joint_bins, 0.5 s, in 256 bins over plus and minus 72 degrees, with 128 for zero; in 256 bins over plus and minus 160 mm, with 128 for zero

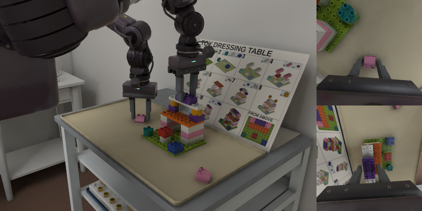R joints 109 7 -117 76 -70 24 71, 544 -24 140, 1 0 -100, -100 4 -1, 41. L joints 102 27 -126 92 -59 9 12, 505 155 25, 0 0 -100, -62 78 0, 42. Torso joints 685. Base. Camera -60 -610 422, 60 72 -35, 77 -64 0

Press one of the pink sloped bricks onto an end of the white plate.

130 128 129 128 126 130 127 96 130 129 129 130 126 129 128 0 128 128 128 128
